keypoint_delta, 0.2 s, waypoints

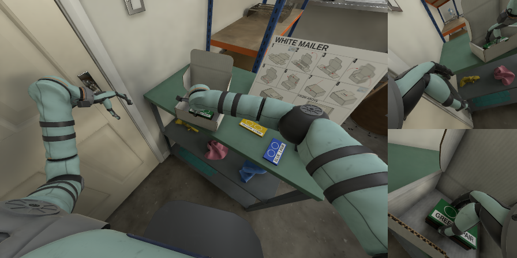R 7 465 456, -21 97 10, 44 0 90, 50, tips 12 6 105, 18 69 105, 3 69 105. L -301 378 379, 35 94 -5, -33 8 -94, 68, tips 12 1 104, 18 -80 106, 3 -80 105. Base. Camera 499, -2 81 59, 100 3 0

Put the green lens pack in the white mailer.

R500500500506500512494500488t500501500i500499500m500499500 L500500500499500496502500505t500501500i500500499m500499500
